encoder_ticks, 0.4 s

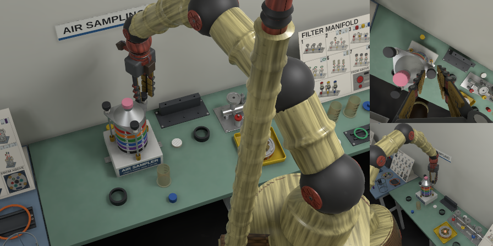R joints -37 48 20 67 0 44 166, 605 433 258, 0 0 -100, 78 -63 0, 34. Torso joints 464. Base. Camera -508 321 1500, 62 -1 -78, -2 -100 1
1628,2599,2276,2811,2050,2546,3931,34,464,0,0,2048

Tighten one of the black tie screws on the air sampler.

1628,2597,2280,2810,2051,2545,3345,34,464,0,0,2048
